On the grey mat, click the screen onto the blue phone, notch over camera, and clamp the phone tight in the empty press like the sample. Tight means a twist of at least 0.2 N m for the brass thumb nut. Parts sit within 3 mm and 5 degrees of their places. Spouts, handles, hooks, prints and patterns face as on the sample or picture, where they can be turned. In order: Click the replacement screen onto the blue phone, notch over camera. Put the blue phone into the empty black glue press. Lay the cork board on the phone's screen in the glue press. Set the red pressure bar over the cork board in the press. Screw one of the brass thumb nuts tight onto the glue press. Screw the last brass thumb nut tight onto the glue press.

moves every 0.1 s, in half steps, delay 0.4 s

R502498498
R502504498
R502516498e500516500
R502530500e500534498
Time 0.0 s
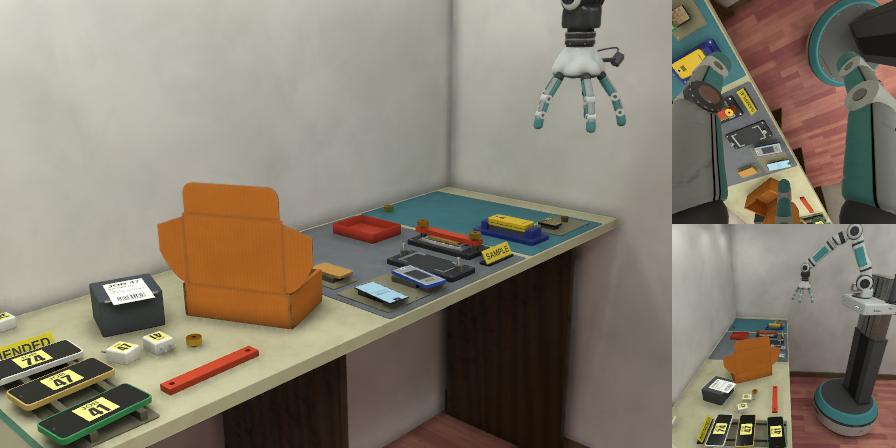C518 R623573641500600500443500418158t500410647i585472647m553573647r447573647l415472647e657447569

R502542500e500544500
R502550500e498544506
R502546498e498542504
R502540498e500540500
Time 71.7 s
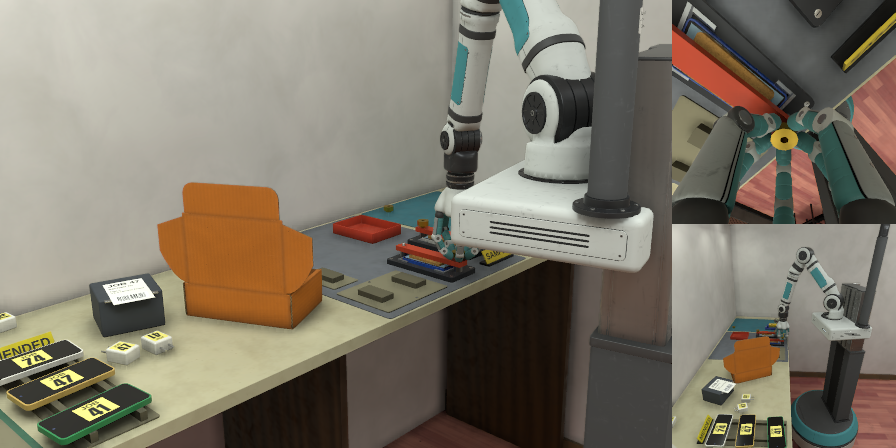C518 R563645642499600500550500414025t500480646i519494646m512517646r487517647l481494646e574487607

R502500498500400500500t500496500i504498500m502503500r498503500l497499500
R502498498500398500500m502502499r498503499l496499499
R500498498500398500500t500498500i502499500m501501500r499501500
R500498498500398500500t500499500l499500500
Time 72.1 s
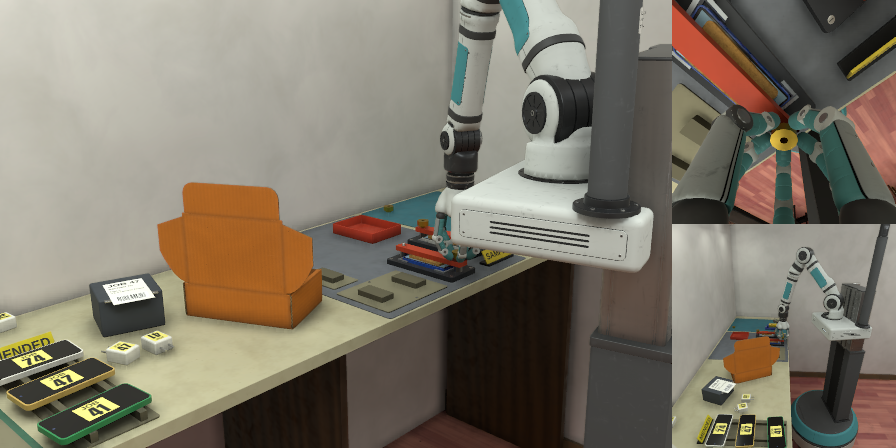C518 R563645642500600500574500433029t500478647i521494646m513518647r486518647l479493647e574487607

R502498498500398500500i501500500l500500501
R502498500500398502500t500499500m501500500l500500501
R500498500500398502500i501499500r500501500
R500498498500398500500
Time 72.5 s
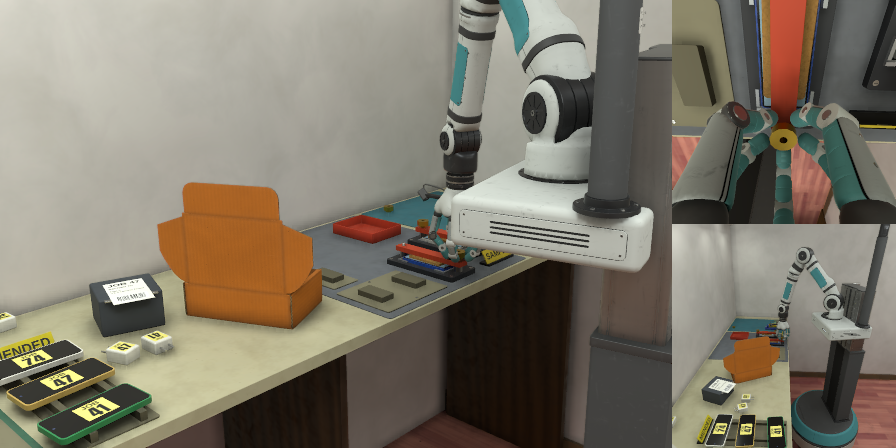C518 R563645642500600500600500504034t500475647i523493646m514520646r485520647l476492646e574487607

R502498498502396500500m500501500
R502498498500396500500
R502500498500398500500
R500500500500398500500
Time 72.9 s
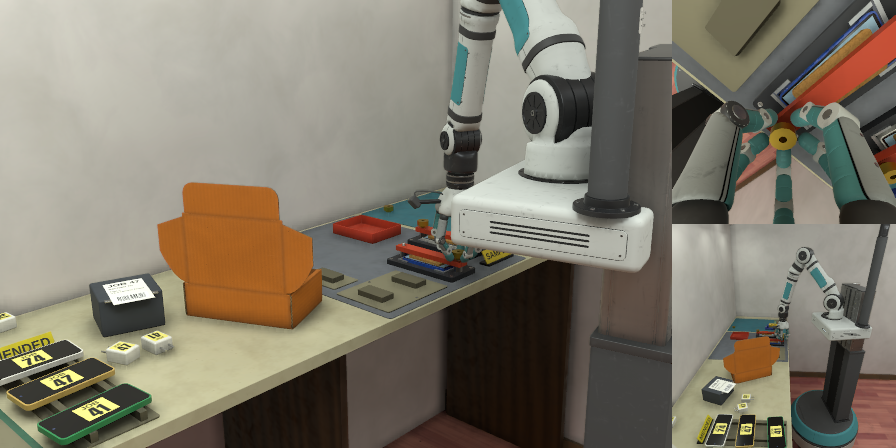C518 R563645642500600500568500573035t500475647i524492646m515520646r485521647l476492647e574487607

R500498500500398500500
R500498498500398502500
R502498498500398502500
R502500498500398500500
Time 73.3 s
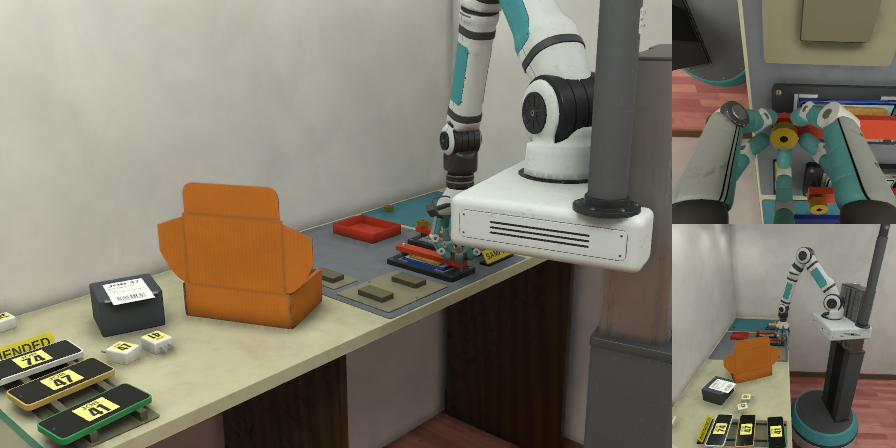C518 R563645642500600500497500600036t500475647i524492646m515521646r485521647l476492647e574487607

R502500498500398500500
R502498498500396500500
R502498500502396500500
R500498500502398500500
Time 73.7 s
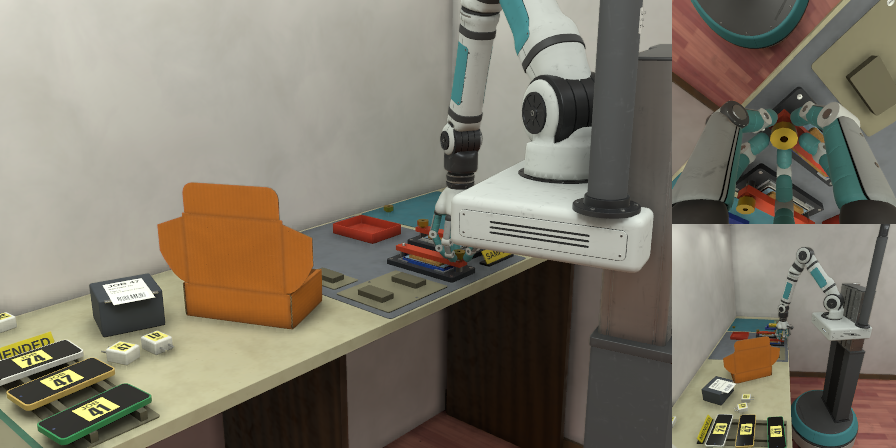C518 R563645642500600500428500569036t500475647i524492646m515521646r485521647l476492647e574487607

R500498498500398500500
R500498498500398500500
R502500498500398500500
R502500498500398500500
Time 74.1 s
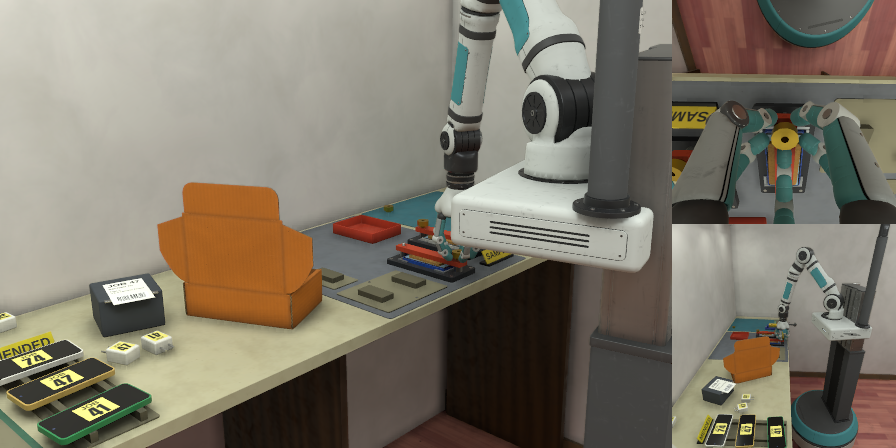C518 R563645642500600500400500498036t500475647i524492646m515521646r485521647l476492647e574487607

R502498500500398500500
R500498500500398502500t500503500i498501500m499498500r502497500l503501500
R500498498500398502500t500505500i496502500m497496500r503495500l505501500
R502498498502406500500t500505500l505501500
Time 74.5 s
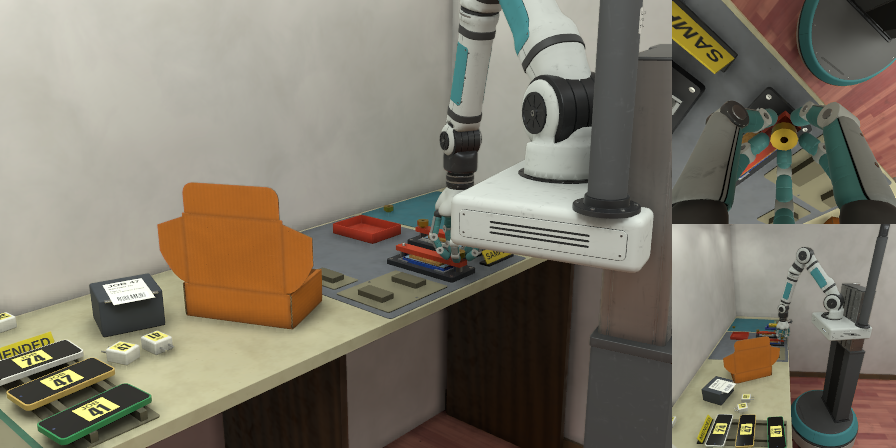C518 R563645642500600500430500428036t500475647i524492646m515521646r485521647l476492647e574487607

R502498498502444500500t500505500i496501500m497496500r503495500l505502500
R502500498500482500500t500505500i495501500m500499500r501499500l501501500
Rt500500499r501500499
Rt500505497i494502497m496493496r506493495l508503496
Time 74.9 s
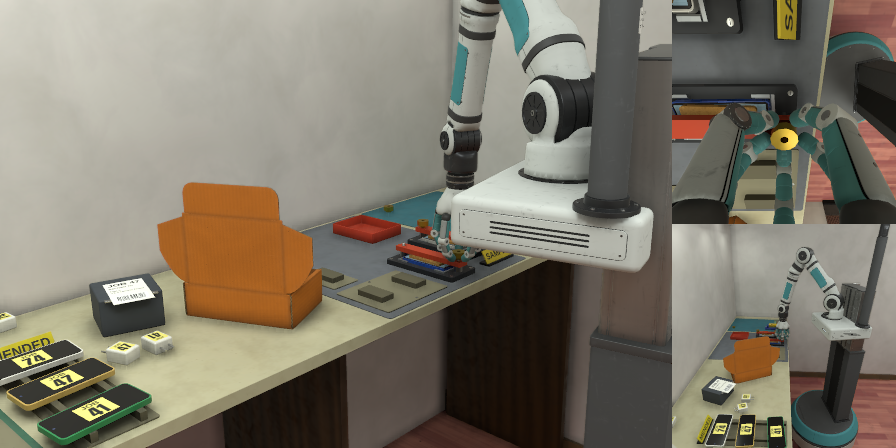C518 R563645642500600500498500400028t500479647i522493646m513518647r487518647l479493647e574487607

R500500498500512500500t500512493i486505491m489485491r512484490l518506490
R500500498500550500500t500514493i484505490m488484490r513483489l520507489
R502498498500586500500i484506490l519506489
R502498498500602500500t500514493i483506490m487485490r512483489l520506489
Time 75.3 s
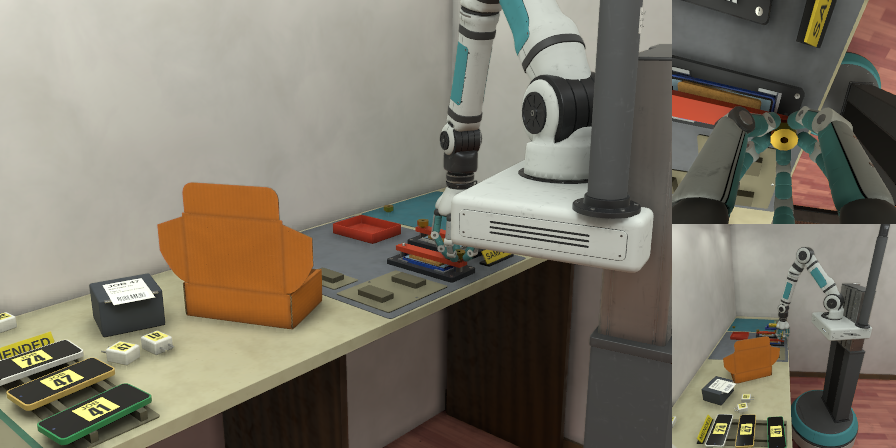C518 R563645642500600500506500400026t500480647i519494647m513518647r487517647l480493647e574487607

R502498498500604500500t500516491i480508487m485482487r515480486l523506486
R500498498500604500500t500518490i478508485m484481485r516478484l526507484
R500498500500606500500
R500498500500606500500l525507484
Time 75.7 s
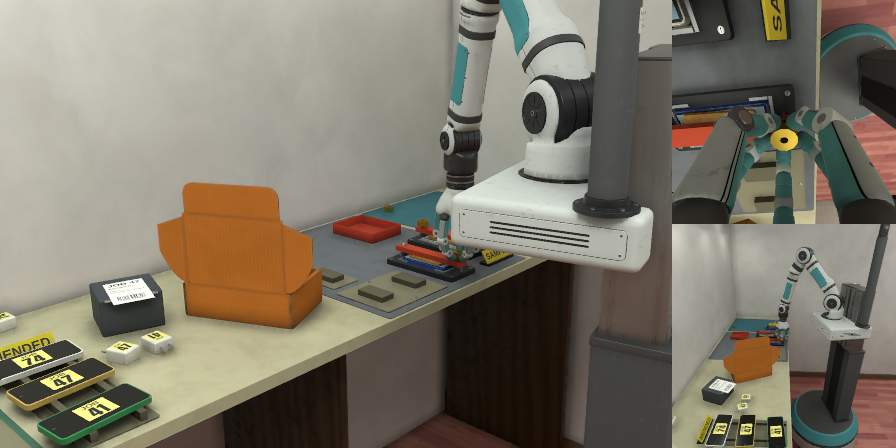C518 R563645642500600500453500412024t500481646i518494646m512516646r488516647l481494647e574487607

R500498500500604500500m483481485
R500498500500604500500
R500498500500606500500
R500498500500606500500
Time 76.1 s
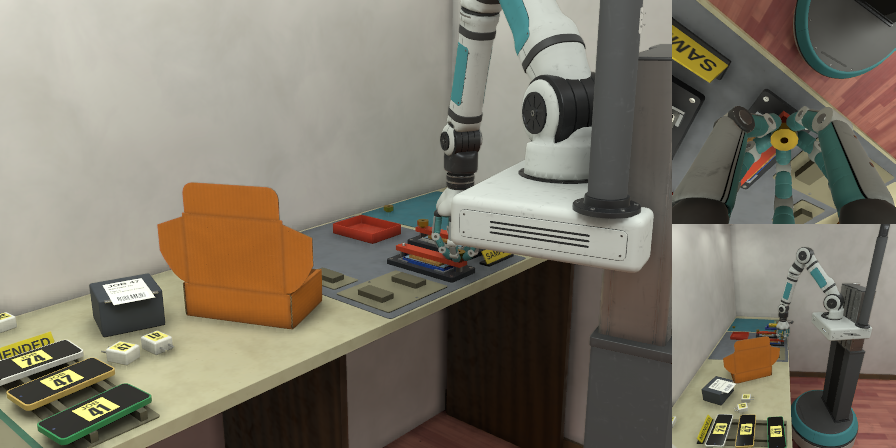C518 R563645642500600500404500472023t500481646i518494646m512516646r488515647l482494646e574487607

R500496500500604500500
R502496500500604500500
R502498500500606500500
R502498500500606500500
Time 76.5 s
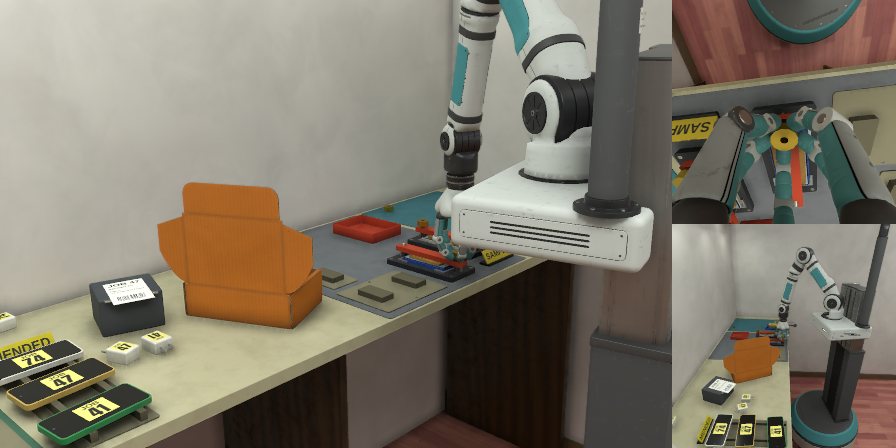C518 R563645641500600500413500549023t500481646i518494646m512516646r488515647l482494646e574487607

R502496500500606500500
R502496500500606500500i478509485m482482485l525506484
R502496500500604502500
R502496500500604502500
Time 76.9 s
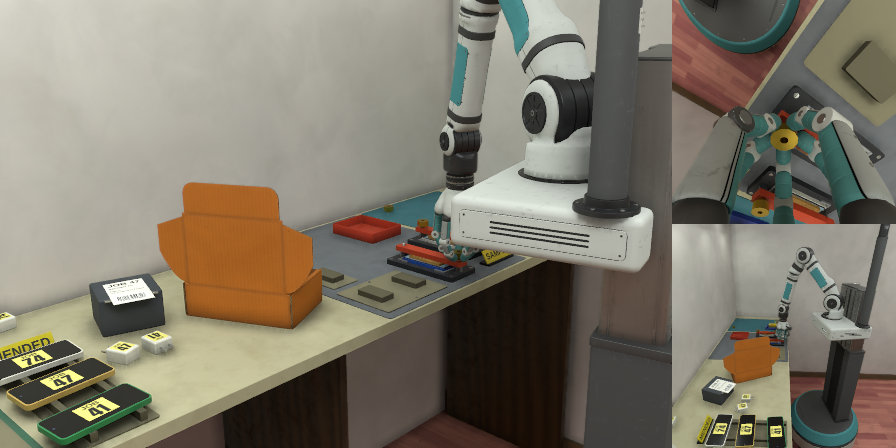C518 R563645641500600500474500597023t500481646i518494646m512516646r488515647l482494646e574487607

R502496500500606500500
R502496500500606500500
R502496500500604500500
R502496500500604500500
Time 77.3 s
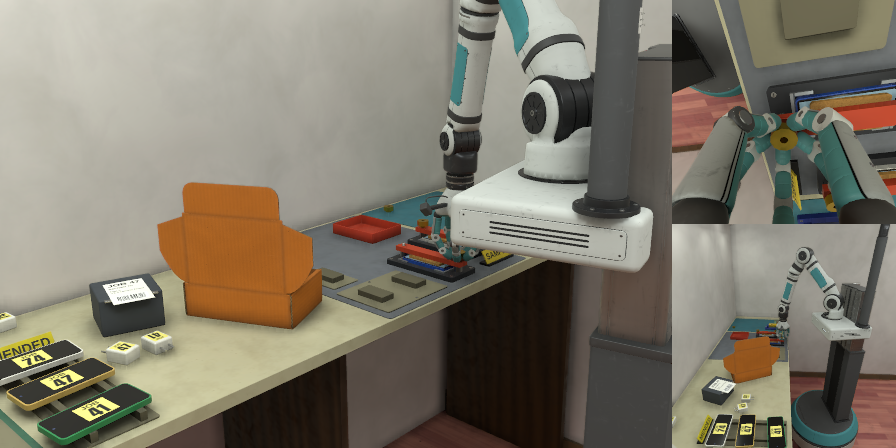C518 R563645641500600500551500586023t500481646i518494646m511516646r488515647l482493646e574487607

R502496500500606500500
R502496500500606500500
R502496498500604500500
R502496498500604500500t500515492i481507489m486484488r515482487l522506487
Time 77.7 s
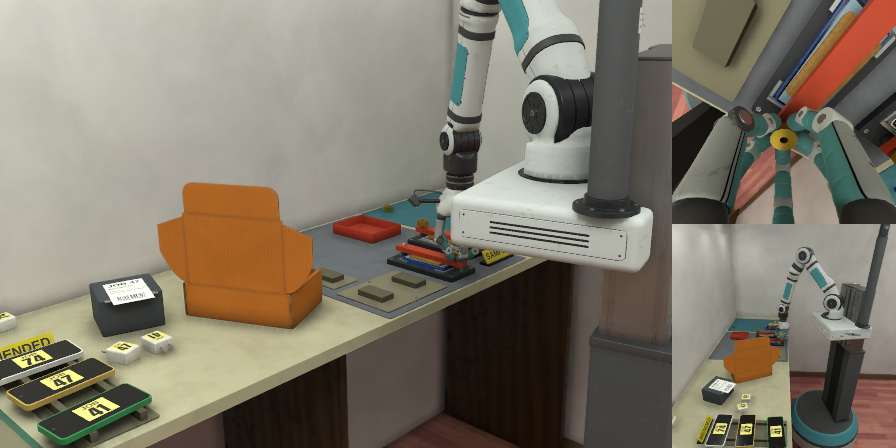C518 R563645642500600500597500524023t500481646i518494646m511516646r487515647l482493647e574487607

R502496498500604500500t500507497i492503496m494493496r506492496l510503496
R502496498500604500500t500499500i500499500m499500500r500499500l500499500
R502496498500574500500m500501500r500500499l500500499
R502498498500530498500i501500499r500500499l500500499
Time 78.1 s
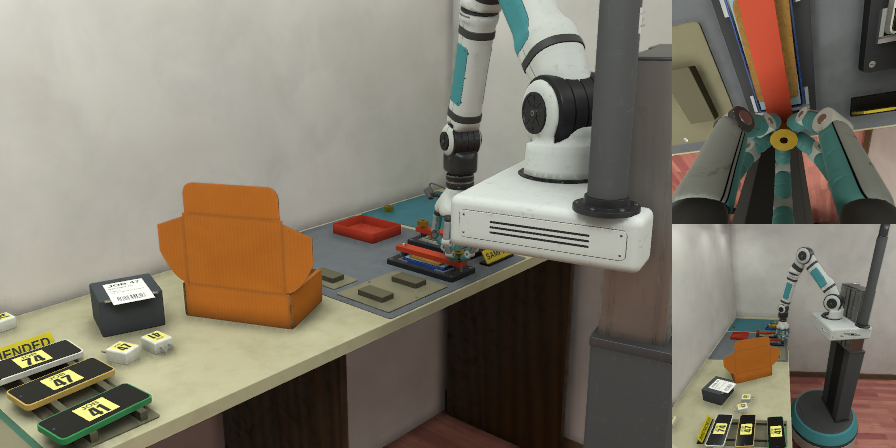C518 R563645642500600500585500447023t500481646i518495646m511517646r487515647l481493647e574487607

Rt500500499m500500499r500500499l500500499
Rt500498499i502500499m501502499r499501499l499499499
Rt500496499i504499500m502503499r498503499l497499499
Rt500497500m502503500
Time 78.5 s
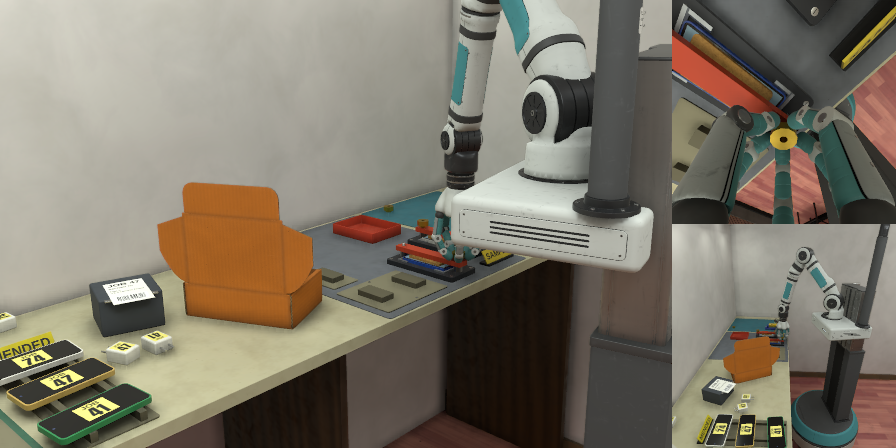C518 R563645642500600500546500411027t500479647i519493646m512518647r486517647l479493647e574487607

R500498498500496502500i501500500m501501500l498499500
R500498498500460502500i501500501
R502500500502420500500m501500501r501501501
R502500500502402500500
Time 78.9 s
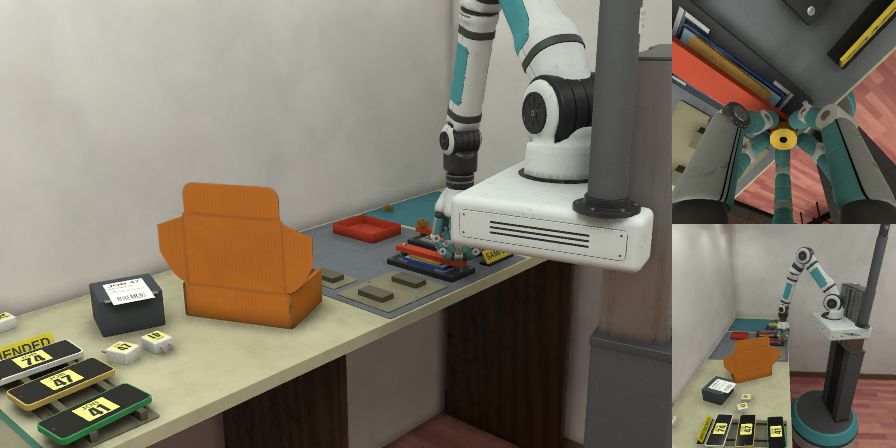C518 R563645642500600500547500412033t500476646i523493646m514520646r484519646l477492646e574487607

R500500498500398500500l500501500
R500498498500396500500
R502498498500396500500
R502500498500398500500
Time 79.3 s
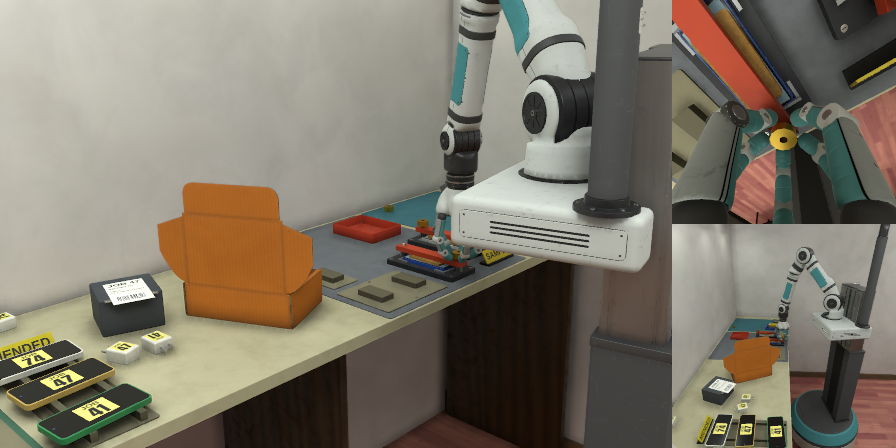C518 R563645642500600500583500444035t500475646i524492646m515521647r484520647l476492646e574487607

R502500498500398500500
R500498500500398502500
R500498500500398502500
R502498500500398500500
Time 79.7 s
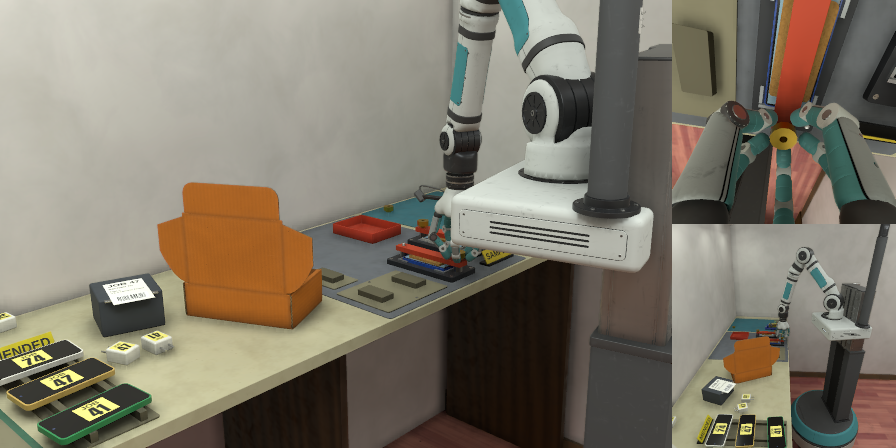C518 R563645642500600500598500519035t500475646i524492646m515521647r485520647l476492646e574487607

R502498498500398500500
R500498498500398500500
R502500498500396500500
R502500500500396500500
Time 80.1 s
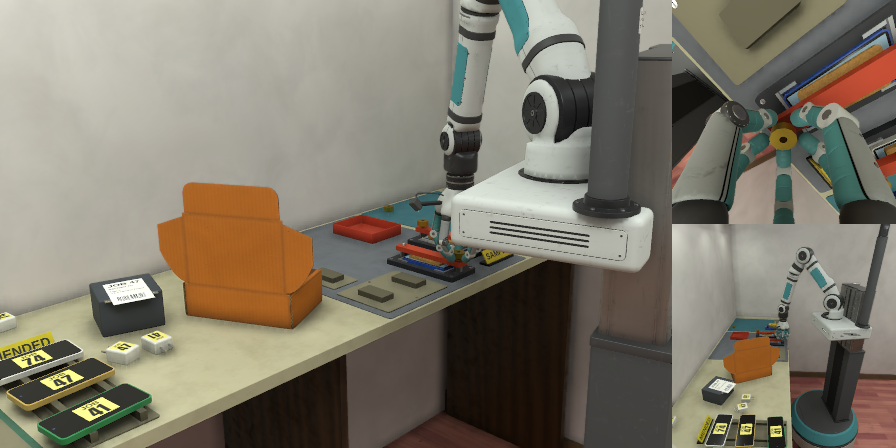C518 R563645642500600500556500583035t500475646i524492646m515521647r485520647l476492646e574487607

R500498500500398502500
R500498498500398502500
R502498498502398500500
R502498498502398500500
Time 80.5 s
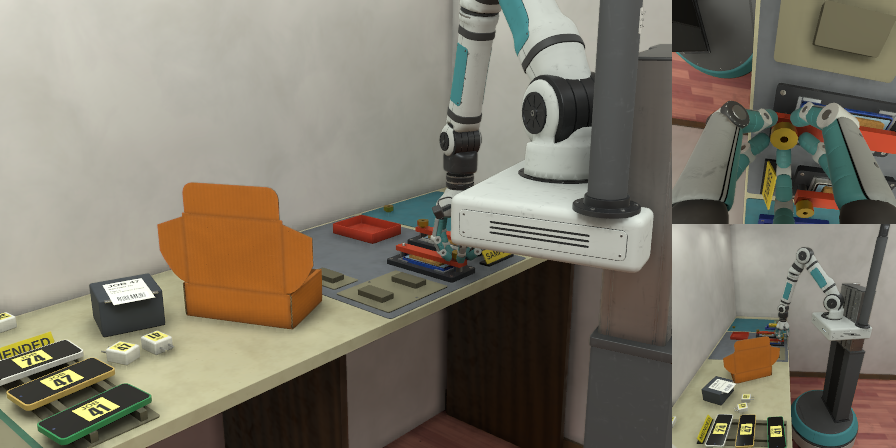C518 R563645642500600500482500598035t500475646i524492646m515521647r485520647l476492646e574487607

R500498498500398500500
R500500498500398500500
R502500500500396500500
R502498500500396500500
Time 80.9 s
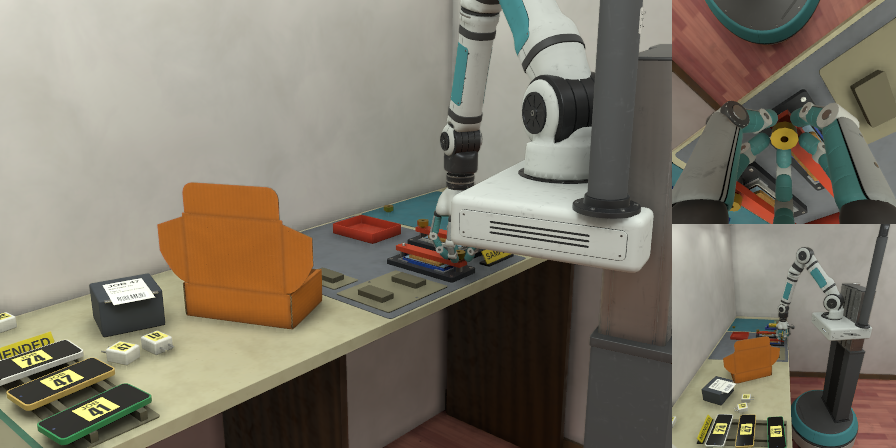C518 R563645642500600500418500557035t500475646i524492646m515521647r485520647l476492646e574487607

R502498498500398500500
R500498498500398500500
R500498498500398500500
R502500498502398500500
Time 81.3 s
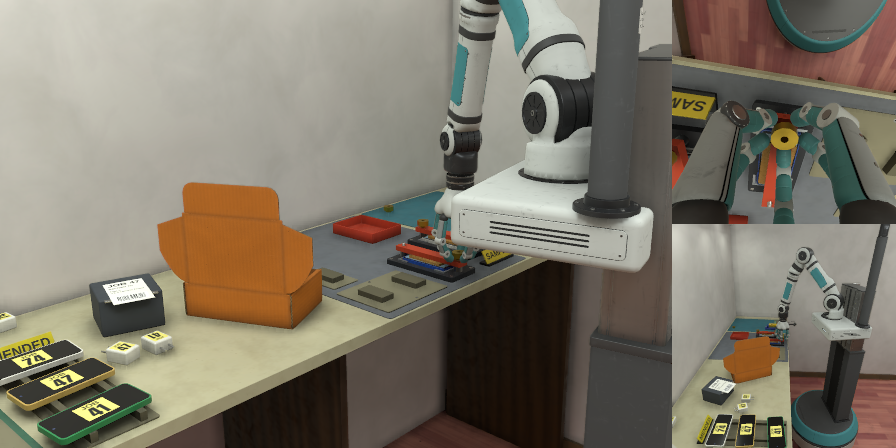C518 R563645642500600500401500483035t500475646i524492646m515521647r485520647l476492646e574487607

R502500498502398502500t500502500i497501500m498497499r503497499l502500500
R500498500500398502500t500504500i495501500m497495499r504495499l504501500
R500498500500408500500t500504500i495501500m497496500
R502498498500444500500t500504500i495501500m497497500r503496500l504501500
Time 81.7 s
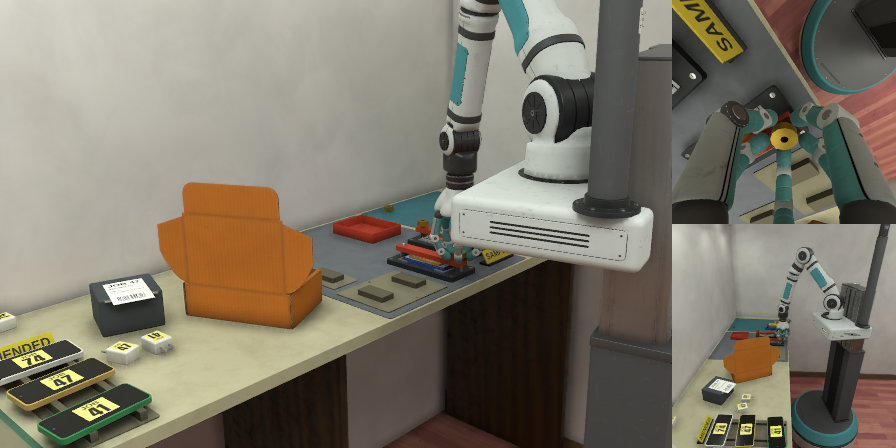C518 R563645642500600500442500419035t500475646i524492646m515521647r485520647l476492646e574487607

Rt500504500i499500500m501500500r500501500l504501500
Rt500501500i498501499m500498499r502499499l501500500
Rt500507496i488504493m494489494r508490493l510504494
R502500498500510500500t500513492i479507488m488481488r514482488l519506488
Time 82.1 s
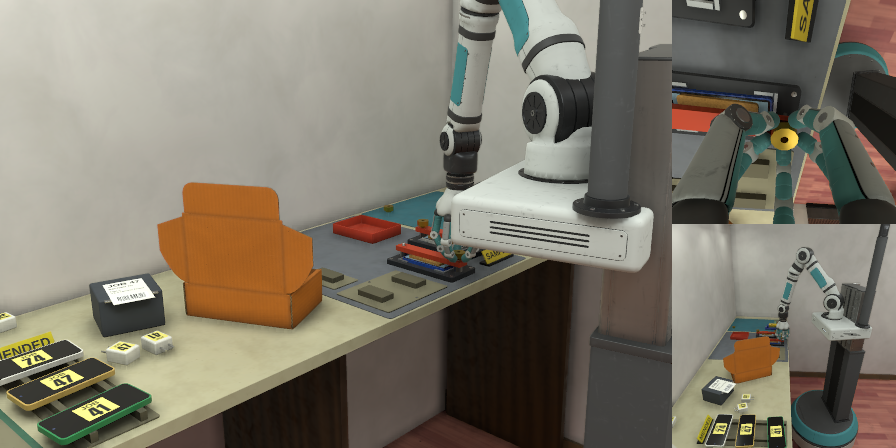C518 R563645642500600500500500400027t500479647i520493647m512518647r487517647l479493647e574487607

R502500500500548500500t500517490i475508484m485478484r516479484l524508485
R502498500500586500500l523507485
R502498500500602500500
R502498500500606500500l523506486
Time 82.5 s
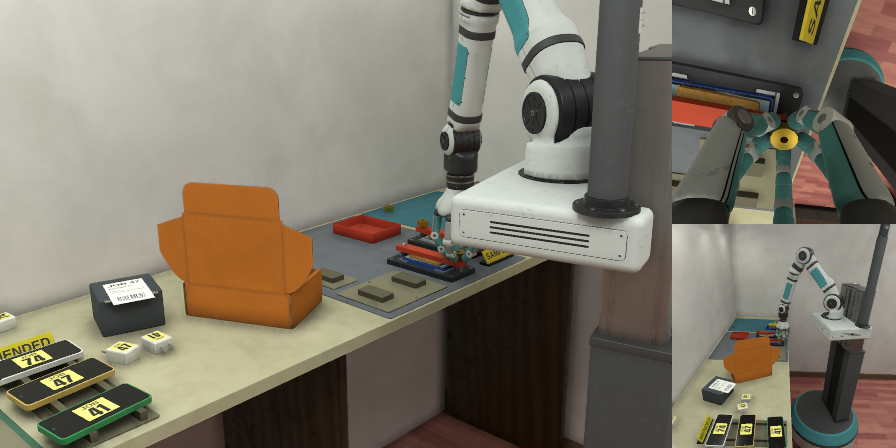C518 R563645642500600500498500400024t500480646i519494646m511516646r488516646l481494646e574487607

R502498500500606500500l523505486
R502498500500604498500
R502498500500604498500
R502496500500606500500
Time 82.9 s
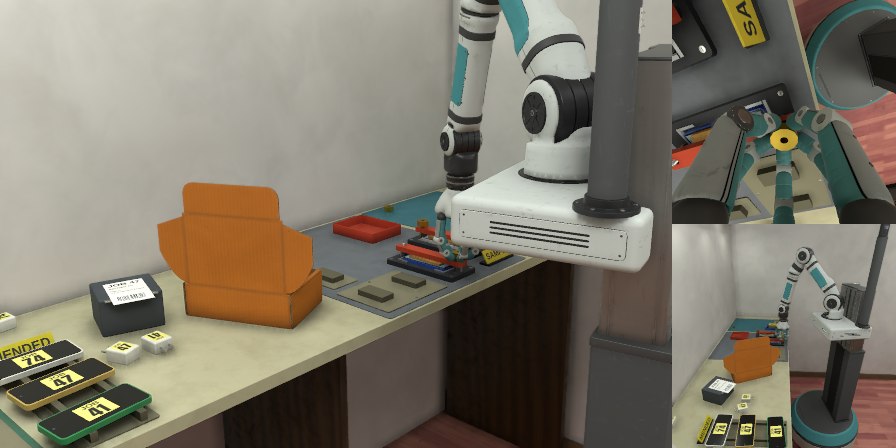C518 R563645642499600500433499426023t500481646i518493646m511516646r489516646l481495646e574487607

R502496500500606500500
R502498500500604500500i477510485m486480485
R502496500500604500500
R502496500500606500500
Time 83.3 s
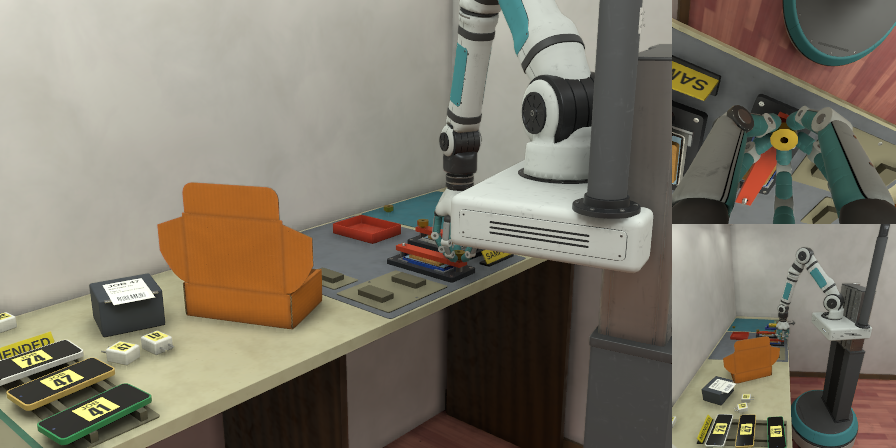C518 R563645642500600500400500496023t500481646i518493646m511516646r489515646l481494646e574487607

R502498500500606500500
R502496500500604500500
R502496500500604500500
R502496500500606500500
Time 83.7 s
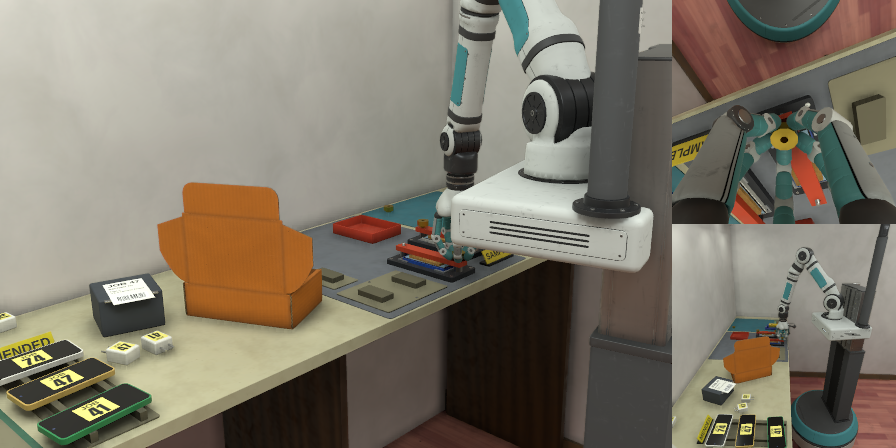C518 R563645642500600500427500569023t500481646i518494646m511516646r489515646l481494646e574487607

R502496500500606500500
R502496500500604500500
R502496500500604500500
R500496500500606500500
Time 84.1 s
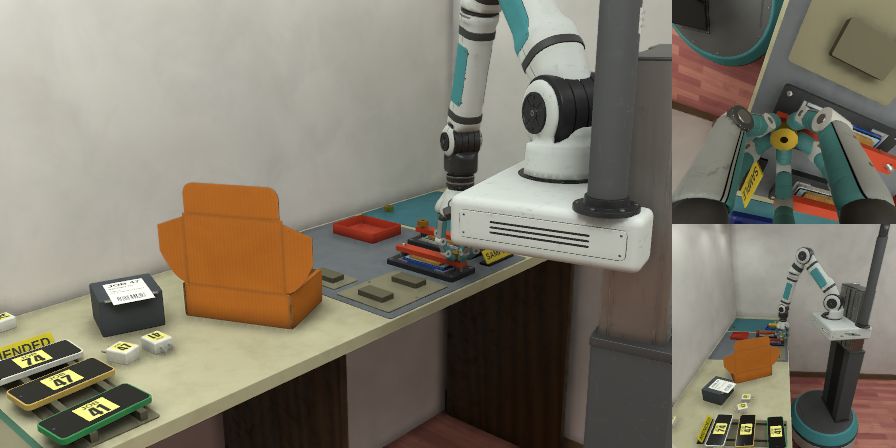C518 R563645642499600500499500600023t500481646i518494646m511516646r489515646l481494646e574487607

R500496500500606500500
R502496500500604500500
R502496500500604500500
R502496500500606500500
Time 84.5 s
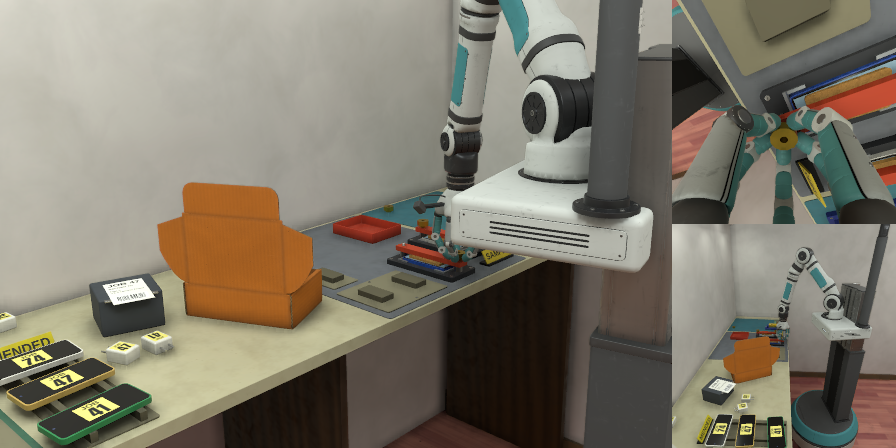C518 R563645642499600500571501571023t500481646i518494646m511516646r488515646l481494646e574487607

R502496500500606500500t500517490i477511485m487480486r514480485l524505485
R502496500500604500500
R502496500500604500500t500514492i480509488m489483489r513483488l520504488
R502496500498602500500t500506497i491504496m495492496r506493496l509502496
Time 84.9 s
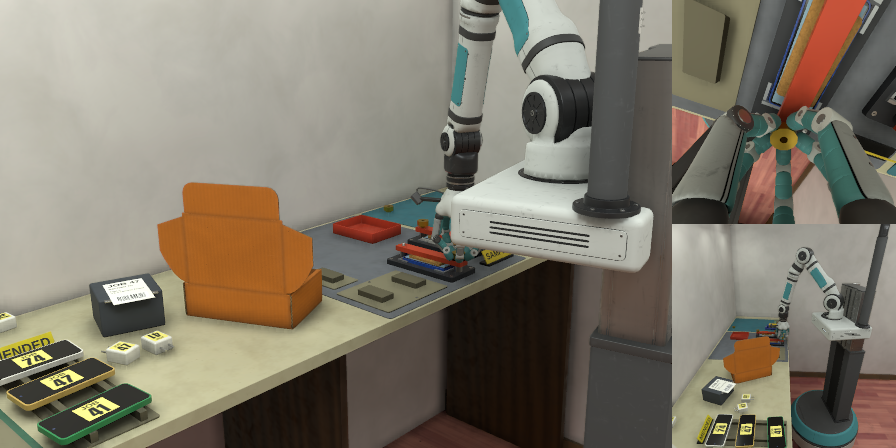C518 R563645642499600500600501499023t500481646i518494646m511516646r488515646l481494646e574487607

R500496500498596500500t500499500i500499500m501500500r501500500l500501500
R500496500500564500500r500500499l499500500
R502498500502526500500i500500499m500500499r500500499
R502498498t500499500i501500499m500500499r499500499l500499499
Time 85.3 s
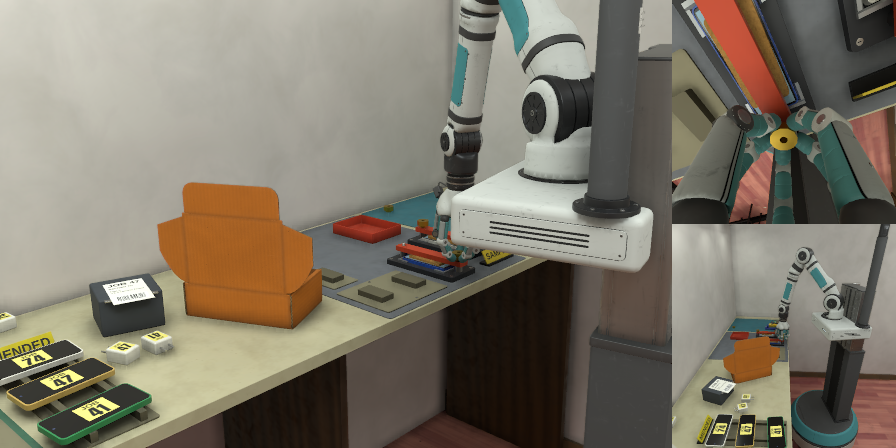C518 R563645642499600500570500429024t500480646i518494647m511517646r488515646l481494646e574487607

Rt500498499i502500499m500501499r499500499l499499499
Rt500497499i503500499m501502499r498501499l498499499
Rt500498500i502500500m501502500
R500498498498496500500m501501500l500499500
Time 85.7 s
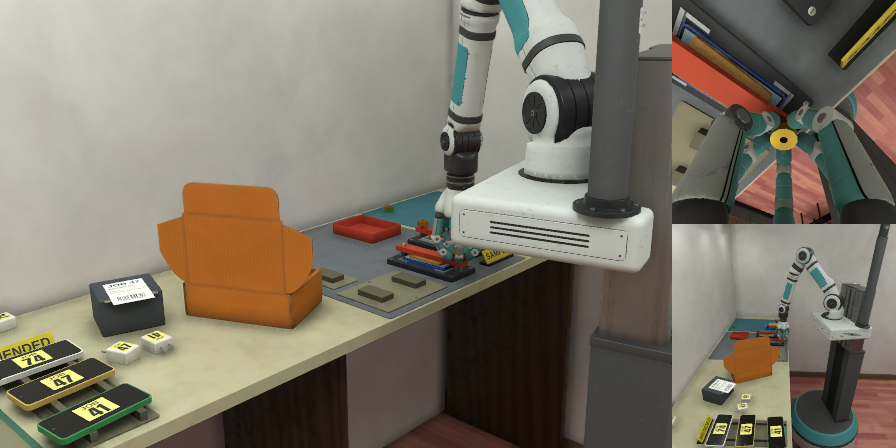C518 R563645642499600500546501411028t500479646i520493646m512518646r487518647l478494646e574487607

R500500498500464500500i502499501m501501501r500501501l500499501
R502500498500424500500t500499501m501501501r500501501l499500501
R502498498500402500500r500501501l499500501
R502498500500398500500i501500500m501500500r500501500
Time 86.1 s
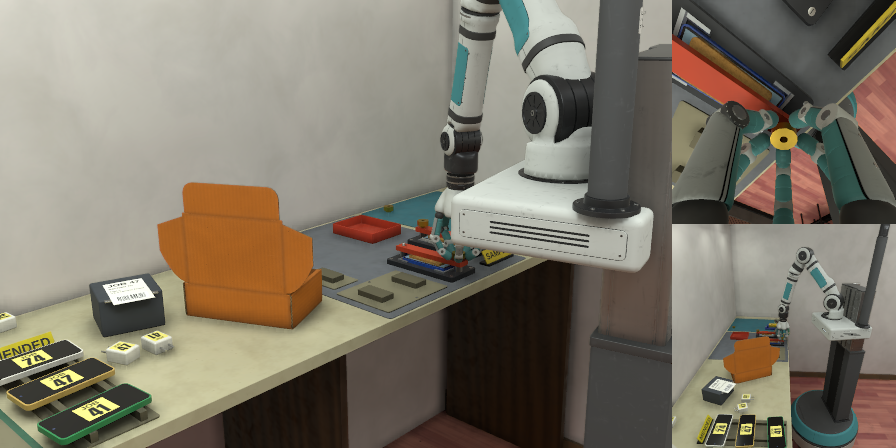C518 R563645642500600500547500412032t500476646i522493646m513520646r485519646l477493645e574487607

R502500500500398500500
R500500498500398500500
R500498498500398502500
R500498498500398502500t500499500
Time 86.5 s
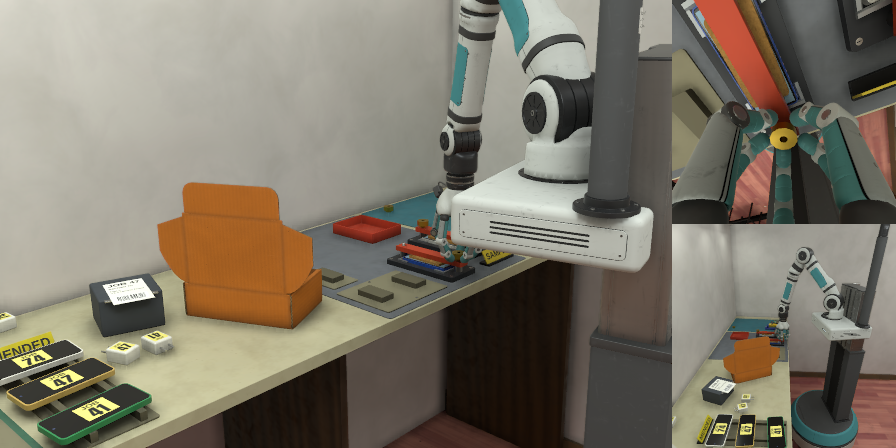C518 R563645642500600500592500460034t500475647i524492646m514520647r485520647l476492647e574487607

R502498500500396500500
R502500500502396500500
R502500498500398500500
R502498498500398500500
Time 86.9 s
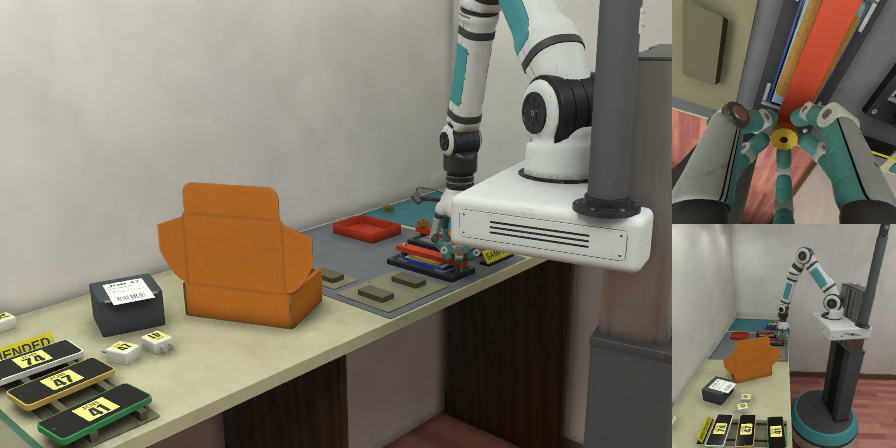C518 R563645642500600500593501536034t500475647i524492646m515520646r485520646l476492647e574487607

R500498498500398502500
R500498498500398502500
R502498498500398500500
R502498500500398500500
